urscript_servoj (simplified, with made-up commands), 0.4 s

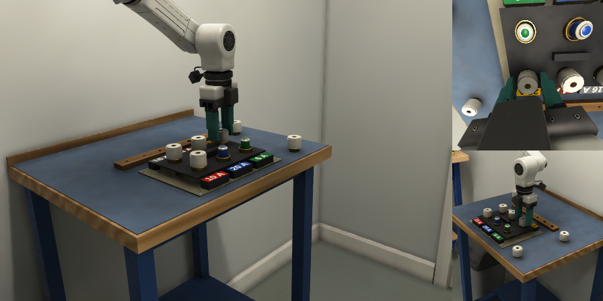R joints -10 92 126 119 -72 -58 91, 566 -205 57, 0 0 -100, 41 91 0, 47. Torso joints 527. Base. Camera 334 826 373, 20 -93 -32, -98 -20 -3
servoj([-0.1711, 1.6013, 2.2043, 2.0708, -1.2638, -1.0061, 1.5806])
rq_move(127)
set_torso([0.527])
set_base([0.000, 0.000, 0.0000])

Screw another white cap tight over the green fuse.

servoj([-0.1630, 1.6408, 2.1272, 2.0936, -1.3385, -1.0561, 1.4150])
rq_move(119)
set_base([0.000, 0.000, 0.0001])
